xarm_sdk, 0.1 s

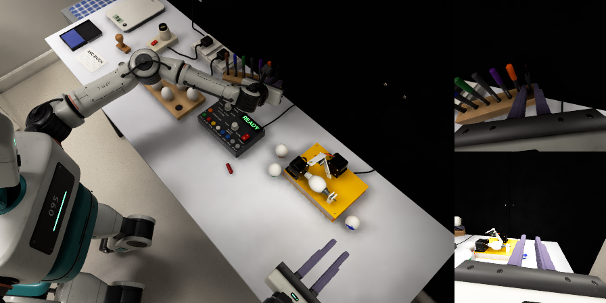R 807 -59 192, 69 71 -14, 71 -70 -7, 25. L 682 544 60, 34 75 -57, 91 -42 0, 19. Camera 620 -255 979, -8 49 -87, 100 7 -6
right.set_servo_cartesian([806.7, -58.7, 192.3, -152.4, -81.0, 18.0])
right.set_gripper_position(165)
left.set_servo_cartesian([681.9, 544.4, 59.6, 179.8, -55.4, 65.5])
left.set_gripper_position(126)

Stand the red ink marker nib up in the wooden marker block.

right.set_servo_cartesian([806.7, -58.6, 192.0, -152.4, -81.0, 18.0])
left.set_servo_cartesian([679.3, 538.3, 64.6, 179.8, -55.5, 65.5])
